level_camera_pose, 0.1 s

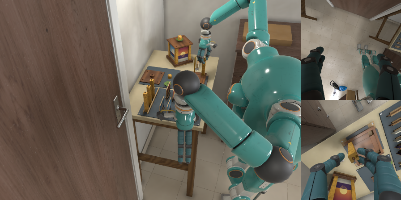R 287 975 1466, 1 100 -9, -69 -6 -72, 30, tips 0 -24 145, 12 24 147, -12 22 147. L 70 694 582, 0 100 1, 7 -1 100, 126, tips 0 75 145, 12 -74 147, -12 -74 147. Base. Camera 1111, -4 66 75, 100 5 0
R572744617501600491431494428030t500500500i500500500m500500500 L518673395500600501507499600126t500500500i500500500m500500500 B500500500

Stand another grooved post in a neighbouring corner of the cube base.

R572740617501600491431494428030
